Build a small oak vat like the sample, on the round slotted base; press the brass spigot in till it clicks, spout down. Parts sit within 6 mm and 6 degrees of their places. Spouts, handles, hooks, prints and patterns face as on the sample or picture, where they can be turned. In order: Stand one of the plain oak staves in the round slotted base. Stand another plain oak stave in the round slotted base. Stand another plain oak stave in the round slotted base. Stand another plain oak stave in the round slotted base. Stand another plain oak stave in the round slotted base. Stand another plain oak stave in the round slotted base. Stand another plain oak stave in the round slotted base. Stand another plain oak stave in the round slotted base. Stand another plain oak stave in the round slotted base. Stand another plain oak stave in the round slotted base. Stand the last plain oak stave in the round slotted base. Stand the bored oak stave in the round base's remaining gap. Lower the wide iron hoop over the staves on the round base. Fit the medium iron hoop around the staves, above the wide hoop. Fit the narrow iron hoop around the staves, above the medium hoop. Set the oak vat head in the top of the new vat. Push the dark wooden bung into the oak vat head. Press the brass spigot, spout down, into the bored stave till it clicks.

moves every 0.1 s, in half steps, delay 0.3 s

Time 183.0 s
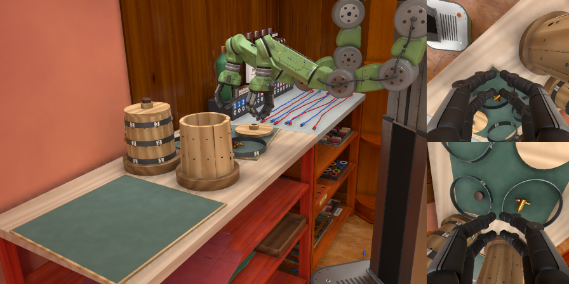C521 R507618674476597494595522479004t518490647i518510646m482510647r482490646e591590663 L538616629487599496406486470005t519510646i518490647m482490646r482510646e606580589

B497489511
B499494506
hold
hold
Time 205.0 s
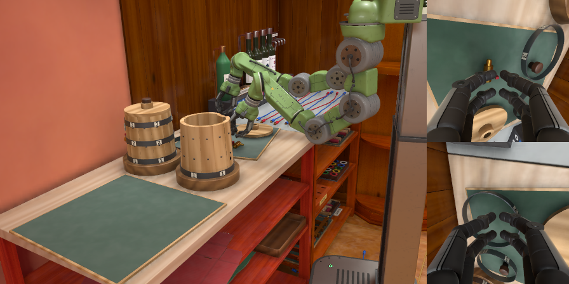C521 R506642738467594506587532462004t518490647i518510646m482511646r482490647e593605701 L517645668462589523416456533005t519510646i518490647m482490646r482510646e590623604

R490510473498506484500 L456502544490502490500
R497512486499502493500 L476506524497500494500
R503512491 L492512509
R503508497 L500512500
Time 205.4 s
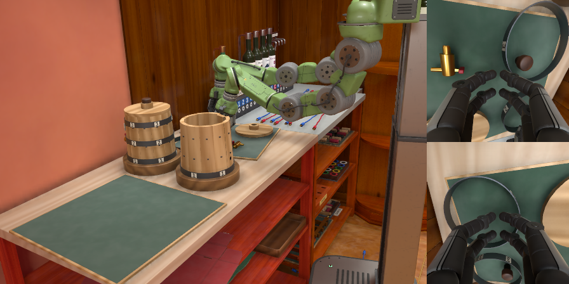C521 R500646730490599504588510455004t518490647i518510646m482511646r482490647e579591699 L501647683474596512412471538005t519510646i518490647m482490646r482510646e571606622

L501508496
hold
R503498497 L500500497
hold
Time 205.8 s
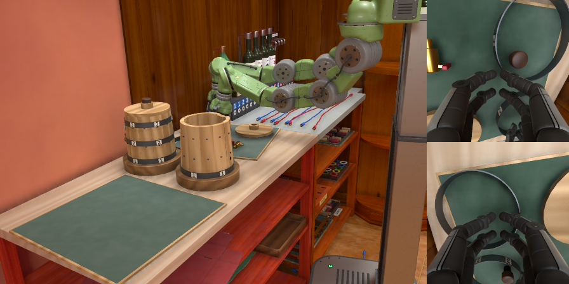C521 R500649728494600503588507454004t518490647i518510646m482511646r482490647e577589699 L498649687477597510411474538005t519510646i518490647m482490646r482510646e567601626

hold
hold
hold
hold
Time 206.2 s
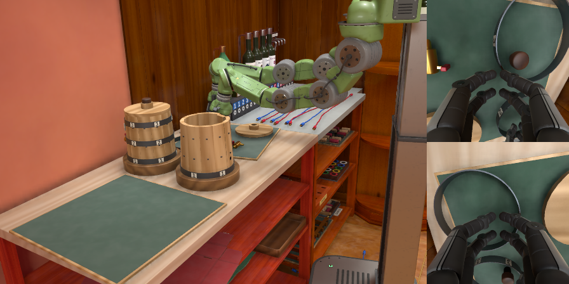C521 R500650728494600503588507454004t518490647i518510646m482511646r482490647e577589699 L498650686476597511411474538005t519510646i518490647m482490646r482510646e567602626

hold
R503518497 L501496496
R503538497
R506544497 L500498494
R508534494 L499500493
R525520486 L499498490
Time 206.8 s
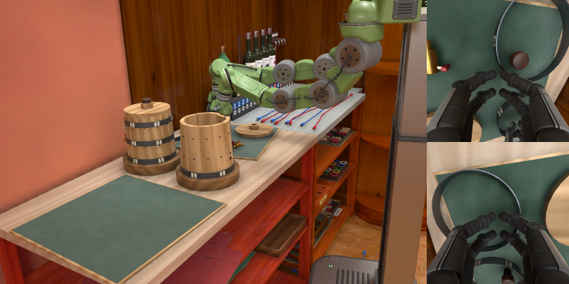C521 R500652728494600503588507454004t518490647i518510646m482511646r482490647e577590699 L498649686476597511411474538005t519510646i518490647m482490646r482510646e567602626

R541506476500500500500 L499498490
R548498474m500500501 L500498489
R548498474 L500496489
R544498476 L499496487
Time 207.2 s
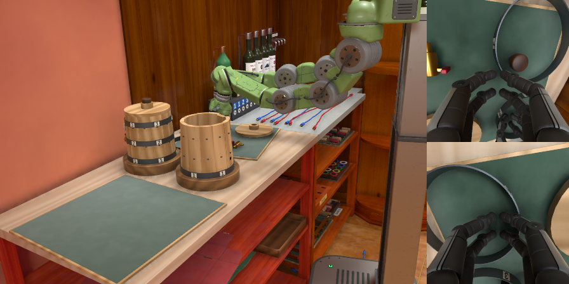C521 R503658727494600503588507454004t518490647i518510646m482510646r482490647e579594698 L497650685476597510411474538005t519510646i518490647m482490646r482510646e567602625

R541500476i500501501 L499498490
R539500477 L497500492
R541500479i500502501 L499498493
R542500477m500502500 L501498493
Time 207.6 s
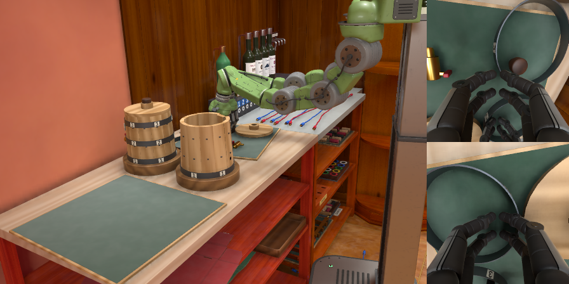C521 R512658722493600503588508454004t518490647i518510646m482510647r482490647e587603694 L496649683476597511411474538005t519510646i518490647m482490646r482510646e567602624

R544502476i500504501m500503500 L503498494
R545504474i500506502m500504501
R539504477i500507502
R524494487i500508503m500505502
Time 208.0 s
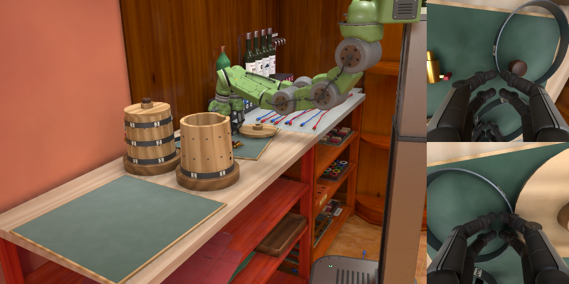C521 R519657718493600503588508454001t518490647i518506645m482508646r482490647e595608691 L496649682476597511411474538005t519510646i518490647m482490646r482510646e567603624

R507482496i500509503m500506502
R496462501m500503501
R493450504i500503501m500499500 L501498499
R499462518500500503500i500498499 L503498503
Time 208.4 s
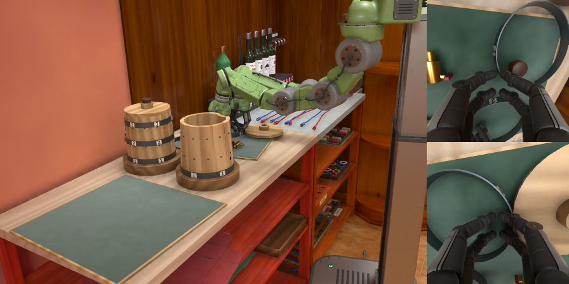C521 R525657715494600503588507454004t518490647i518510647m482511647r482490647e601611688 L496649682476597511411474538005t519510646i518490647m482490646r482510646e567603624

R504484538503498506500i500496499 L507498510
R506496574506496511500 L513498521
R506498605507494516500i500498499 L516498530
R508498620509492517500 L516498532
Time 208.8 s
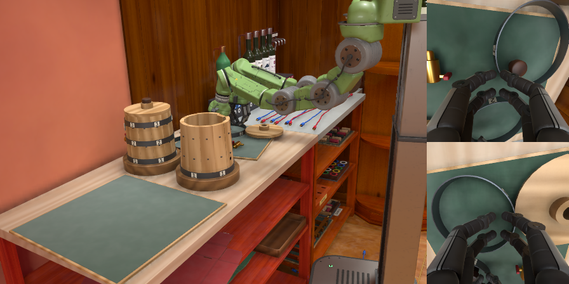C521 R524649718493600503588508454008t518490647i518514648m482511647r482490647e599607689 L496649683476597511411474538005t519510646i518490647m482490646r482510646e567603624

R509500619510492518500 L516498530
R508498592509494514500 L514498523
R506498559507496510500 L510498515500500500500
R503496525
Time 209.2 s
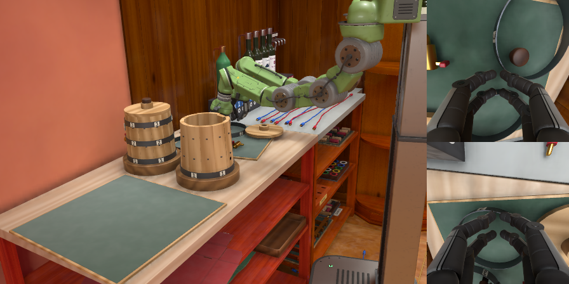C521 R525649739483598507589519459005t518490647i518511647m482511647r482490647e601609697 L499649689476597510411474538005t519510646i518490647m482490646r482510646e567601627

R501498507
hold
L503498497
hold
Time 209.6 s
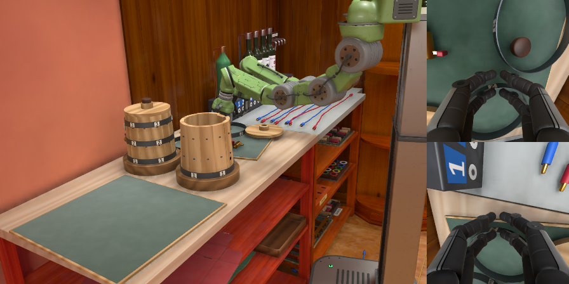C521 R525649750477597510589525462005t518490647i518511646m482511647r482490647e602610702 L500649692476597510411474538005t519510646i518490647m482490646r482510646e568599629

hold
R483506503500490500500 L503508497500490500500
R468516507500482500500 L503516494500482500500
R472520506500484500500 L503522494500486500500
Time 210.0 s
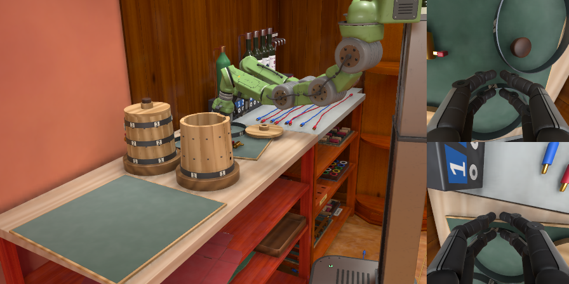C521 R525650750477597510589526462005t518490647i518511646m482511647r482490647e602610702 L500649692476597510411474538005t519510646i518490647m482490646r482510646e568599629

R489522500 L503522497
R499524496 L504526499
R501526493 L504526501
R500518489 L504518504
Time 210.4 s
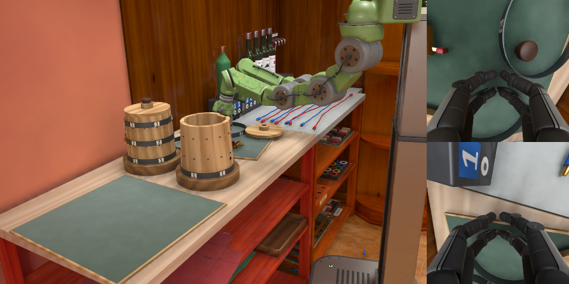C521 R520653752476597508592525470005t518490647i518511647m482511647r482490647e599608705 L500653692476597508408474530005t519510646i518490647m482490646r482510646e568600630

R497508486 L504508507
R497498486 L506498508
R500494489 L504494507
R499484490 L506484506r500501501
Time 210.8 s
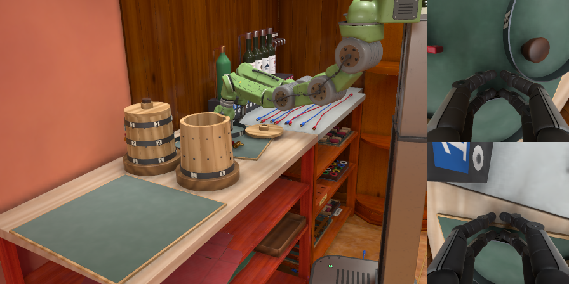C521 R520658751476597508592525470005t518490647i518511647m482511647r482490647e599610704 L501658693476597508408474530005t519510646i518490647m482490646r482510646e568601630

R497470492m500499499 L504468504
R499444493496498504500 L504442504506502500500
R500422492493498504500 L504420504510502499500
R500406492490498504500 L506404503511504497500
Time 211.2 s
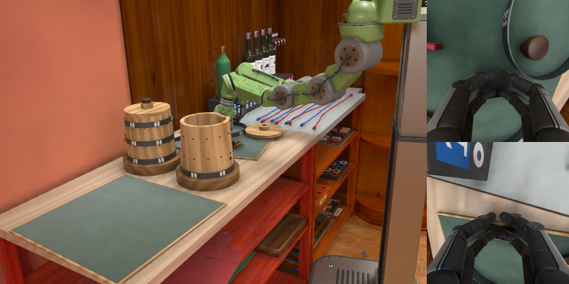C521 R520656750476597508592525470005t518490647i518511647m482511647r482490647e599610703 L501657693476597507408475530005t519510646i518490647m482490646r482510647e568600631

R499402493487496504500 L504400501513504496500
R497402494486496506500e480452528 L503400503513504496500
R497402492487496504500e482446524 L503402500514504494500r500501500e490476501
R496400476487496504500m500498499e487466513 L501400487514504494500e480468492
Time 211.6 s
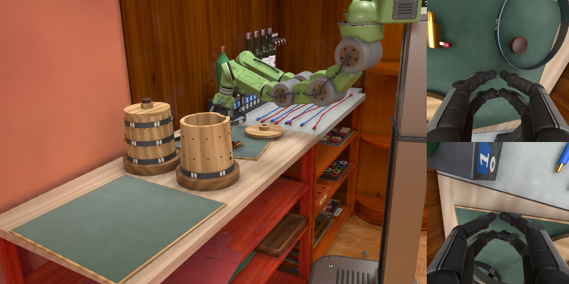C521 R520642750474596504592526470005t518490647i518511647m482511647r482490647e598605705 L501642693477596512408474531005t519510646i518490647m482490646r482510647e568597630

R493398456487498504500 L496398468513506496500
R487402419489500503500 L490400434510506496500m500500501
R482410387493502501500 L484410403506506497500
R481432363497504500500 L479432384504506499500m500499501
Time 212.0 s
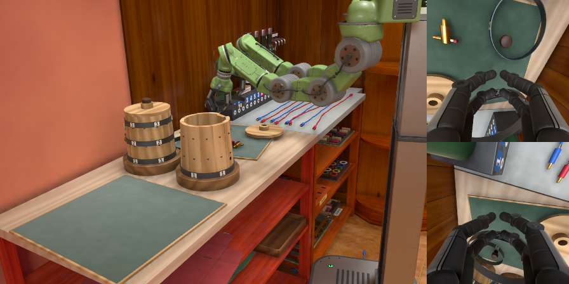C521 R520623748471596496592526470005t518490647i518511647m482511646r482490647e595596710 L500622691480596521408474530005t519510646i518490647m482490646r482510647e565592628

R481454357497504500500m500498500 L478456377501506499500
R479474356497504500500 L478474377501506499500
R479482359497504500500 L477480379501506499500m500498500
R479486359496504501500 L478486380501506499500
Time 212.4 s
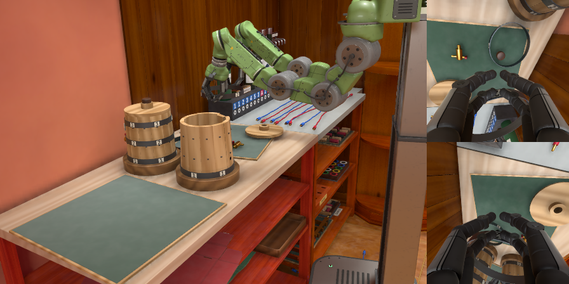C521 R517607728470595494591526467005t518490647i518511647m482511646r482489647e594588702 L496607671481595524409474533005t519510646i518490647m482491647r482511647e562587619

R481486357496504501500 L479486379501506499500
R481484357496504501500 L478486377501506499500
R482482356497504503500 L478484377500506500500
R481484357499504501500 L479484379500506500500m500498501
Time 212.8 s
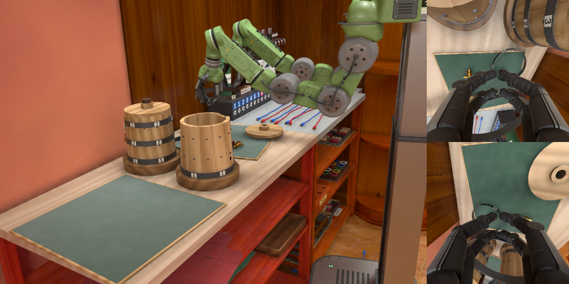C521 R513604701470595495590526464005t518490647i518511647m482511647r482489647e594587689 L490604645482595525410474536005t519510646i518490647m482490646r482511647e561587605

R481486357497506500500 L479484379501506499500
R481484357 L478486380501506499500r500500499
R484484357496504501500 L477486381501506501500
R482484359497504503500m500498499 L477486381501506501500r500499500
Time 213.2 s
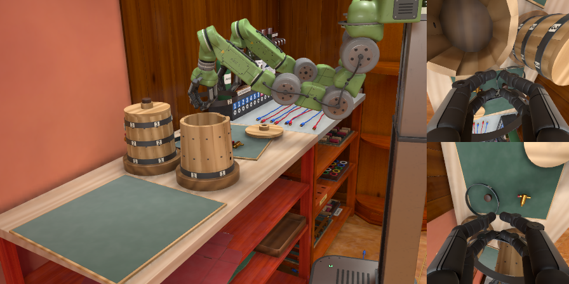C521 R509602674470595496588526461005t518490647i518511647m482511647r482489647e592585676 L485601619483595525412474539005t519510646i518490647m482490647r482511647e559584592

R484484360497506503500 L479484381500508500500
R485484364 L481484386
R486484374494504503500 L481486397501506501500
R489490405 L488494427r500501500
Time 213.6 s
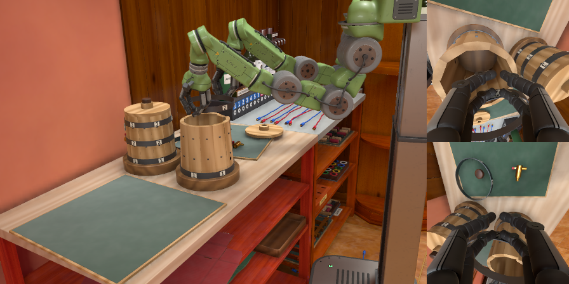C521 R505600647470595498587526458005t518490647i518511646m482510647r482489647e589581663 L479599593484595526413474542005t519510646i518490647m482490647r482511646e556580580

R495498436 L494500458
R498506467 L501508487500502500500
R503508486 L504510504
R503506491
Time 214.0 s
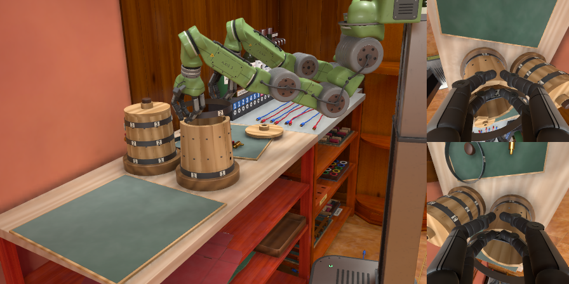C521 R502598626470595498586526456005t518490647i518511647m482511647r482489647e585576652 L475598572485595527414474544005t519510646i518490647m482489647r482510646e552575569

R503500491
L506498508r500500501
Lm500499500
hold
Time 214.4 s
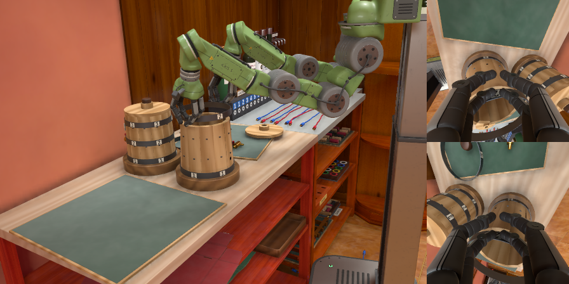C521 R502601625470595498586526456005t518490647i518511647m482511646r482489647e585577650 L474600571485595526414475545005t519510646i518490647m482489647r482510646e551576567

hold
Lm500499500
R503496494 L507500513r500501500
R503508497499502504500 L509512514504502504500
R504522499500502508500e501514499 L509524517506502506500e511532503
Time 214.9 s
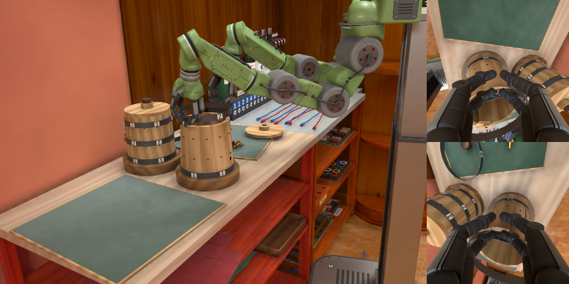C521 R502601624470595497586526456005t518490647i518511647m482511647r482489647e585577650 L474600570485595526414475544005t519510646i518490647m482489647r482510647e551576567

R506530497 L510530515506502506500e511530503
R503528494e506516500 L506530514e507524504
R496536496497500503500m500497500e500504500 L500540514e501528504
R490540496 L494544514
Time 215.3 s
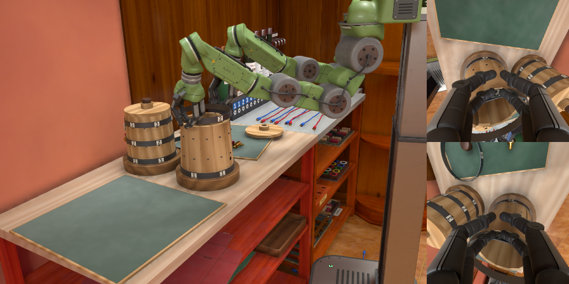C521 R502603625468595499585528456005t518490647i518511647m482511647r482489647e586580650 L474603571483595527415472544005t519510646i518490647m482489647r482510646e552580567

R493532490 L497534509m500499500
R498512482 L503514500m500500501r500501501
R506498480 L510502499m500501500r500502501
R511496483m500497499 L516500501
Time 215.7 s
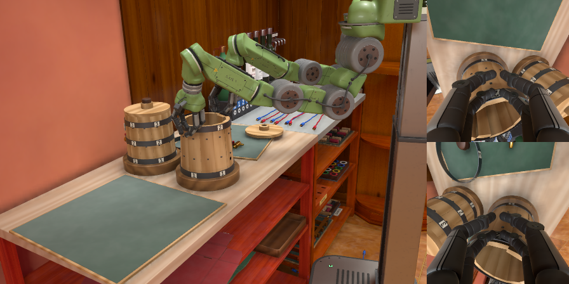C521 R501611626467594499585529456005t518490647i518511646m482511647r482489647e589583651 L474611572482594528415471544005t519510646i518490647m482489646r482510646e553585568

R514494491 L520500508
R516494498m500498498 L520498517r500501500
R510494504 L514500523m500499500
R503498506 L507500524
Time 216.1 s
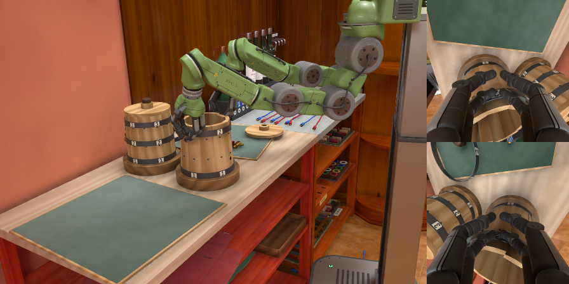C521 R502614624467594499585529456005t518490647i518511647m482510647r482489647e589584651 L474613570482594528415471544005t519510646i518490647m482490647r482511647e554587567

R494496506 L500500523
R490496501r500501499 L494500520
R493496493 L497502511m500499501
R497500486m500497499r500501500 L501504504
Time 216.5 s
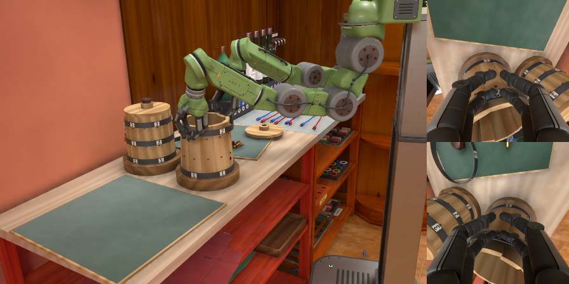C521 R504614625467594499585529456005t518490647i518511647m482510646r482489647e591586652 L476613572482594528415471544005t519510646i518490647m482490646r482511647e556588568

R501510484 L506514503
R501518487 L507522504
R501514490 L507518507
Rm500497500r500501500 Lr500499500
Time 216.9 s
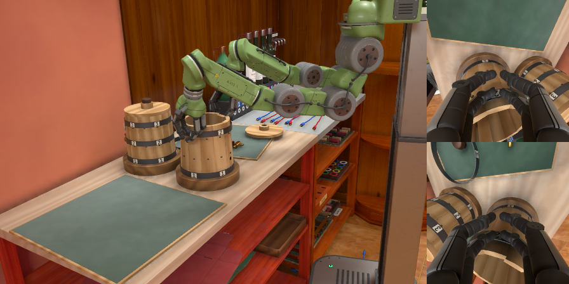C521 R502615626467594499585529456005t518490647i518511647m482511646r482490646e590585652 L474614572482594528415471544005t519510646i518490647m482490646r482511647e555588568

Rm500497500
Lm500496502
R501492493499500504500 L506500511501502501500r500497499
R504480490506498517500 L509492508510500515500
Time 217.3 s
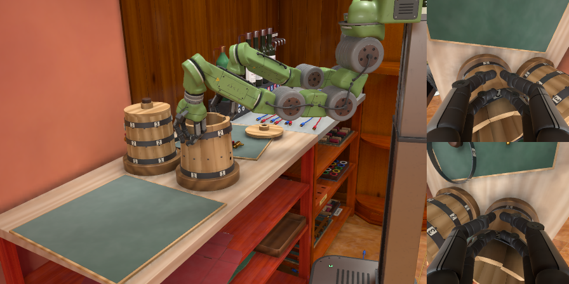C521 R502618625467594499585529456005t518490647i518511647m482511646r482489647e590587652 L475617571482594528415471544005t519510646i518490647m482491646r482513647e555590568

R507466487513496530500r500502499 L513482504517498528500m500496501
R508462486509498525500 L516478504514498523500m500497501
R506468489 L511474506
R500480492499500504500r500501499 L504484510503502503500
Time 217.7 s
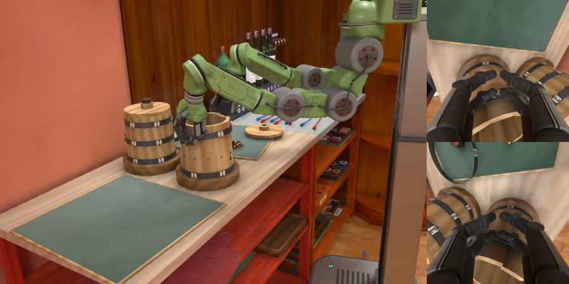C521 R502617625464593501584533457005t518490647i518511646m482510647r482489647e592589651 L474617571479593530416467544005t519510646i518490647m482490647r482511647e556592567

hold
R499496493r500499500 Lm500499500
hold
Rm500498499
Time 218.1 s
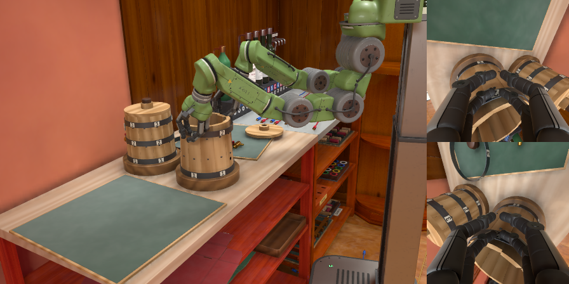C521 R503612625454589506580544460005t518490647i518511646m482510647r482490646e595591650 L476613571469589534420456540005t519510646i518490647m482488647r482510646e560595566

Lm500500501
hold
Rm500498499r500499501
R500494489494500500500 L504494507501502499500r500501500
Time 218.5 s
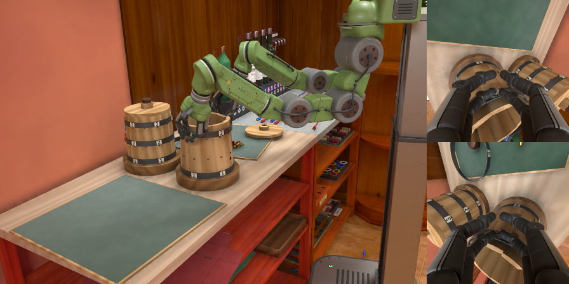C521 R502612625454589506580544460005t518490647i518511646m482510647r482490646e595591650 L475613571469589534420456540005t519510646i518490647m482488647r482510646e560595566

R500494483m500499499 L504490501500502497500m500500499
R504494484496500499500 L509490503
R511494491 L516496510
R513494501496500501500 L516498518r500499500
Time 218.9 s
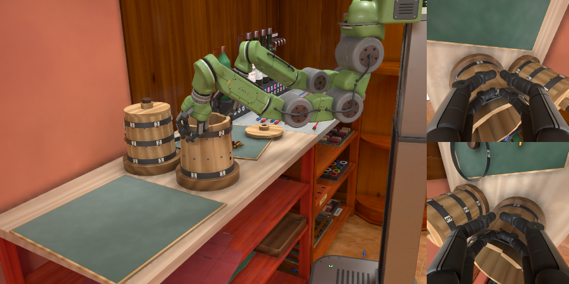C521 R503612624454589506580544460005t518490647i518511647m482510646r482489647e595591650 L475613570469589534420457541005t519510646i518490647m482489647r482510647e560595566

R507496507r500501500 L513498524
R499498507 L503498525m500500501
R490498504m500500501 L494500523
R487496499 L490500516
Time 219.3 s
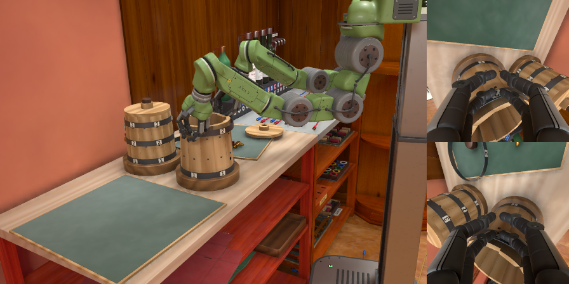C521 R504612624455589505581543459005t518490647i518511646m482510646r482489647e595590650 L476613570470589534419458541005t519510646i518490647m482489646r482511647e561594566

R487496490 L492500509
R491496483m500499499 L496500501
R497496477r500499500 L501498496r500499499
R504498482 L508498500
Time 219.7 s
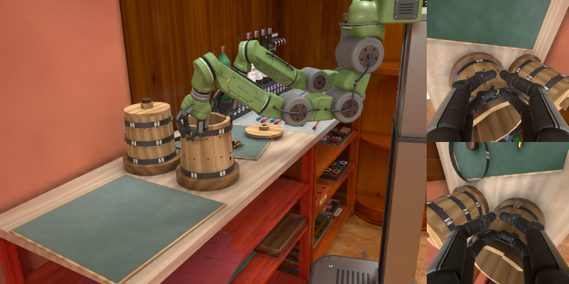C521 R502613626455589505581543459005t518490647i518511646m482511647r482490647e595591651 L475613572470589534419458541005t519510646i518490647m482489647r482511647e559594567

R510498490 L514500508
R510506496r500499500 L514510514
R507518496 L510520515
R503518494 L507520513
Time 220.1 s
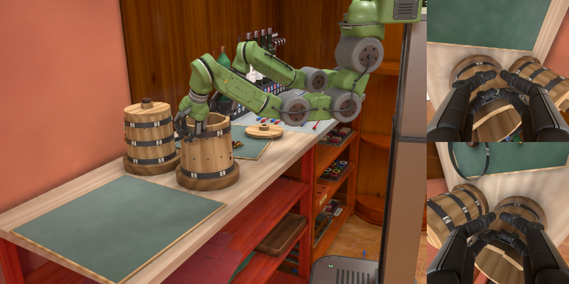C521 R501613624455589505581543459005t518490647i518511646m482511646r482490647e594590649 L474613570470589534419458541005t519510646i518490647m482489647r482511647e559594566

Rr500499500
Rm500499500 L504502510
Lr500499500
L506498511
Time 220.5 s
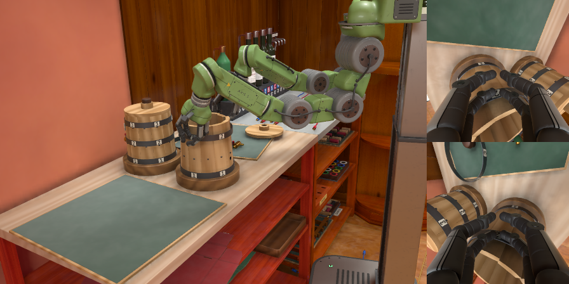C521 R503617625455589505581543459005t518490647i518511646m482511646r482490646e595593650 L475617571470589534419458541005t519510646i518490647m482490647r482511646e560597566

R501494493496500499500 L506494511500502497500m500500499
R499484493493502493500 L503482511497502492500
R497474494489502489500m500499500 L500470511494504486500
R499470493m500499501 L501466510496504490500
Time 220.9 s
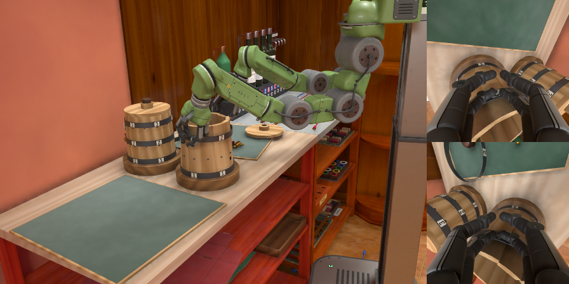C521 R503617625455589505581543459005t518490647i518511646m482510646r482490646e595593650 L475617571470589534419458541005t519510646i518490647m482490647r482511647e560597566

R499472493494500497500 L504472510
Rr500499501
L507490510m500501500
R503494491m500498499
